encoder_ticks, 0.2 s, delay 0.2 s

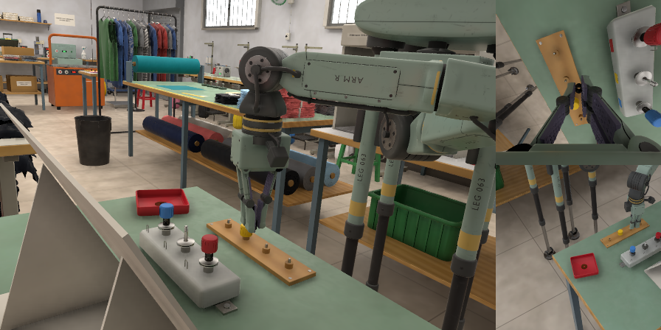R joints -44 106 80 118 71 91 -133, 617 -129 878, 0 0 -100, 84 -55 0, 10. Torso joints 580. Camera 1133 233 1143, -77 -58 -27, -61 79 7
1550,3259,2955,3394,2854,3082,537,10,580

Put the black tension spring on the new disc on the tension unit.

1671,3275,2976,3190,2856,3124,615,7,579
